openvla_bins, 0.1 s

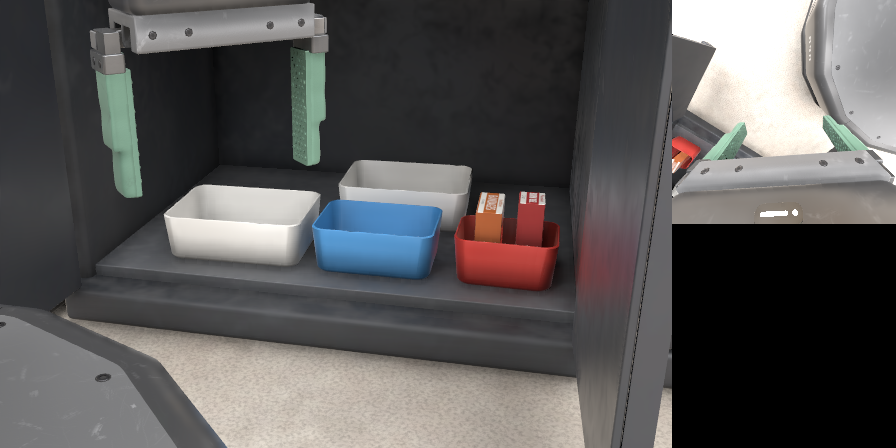R -71 -41 514, 1 93 36, -85 19 -48, 110. Camera 487, -1 -93 -36

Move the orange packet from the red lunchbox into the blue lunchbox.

127 128 133 132 118 118 162
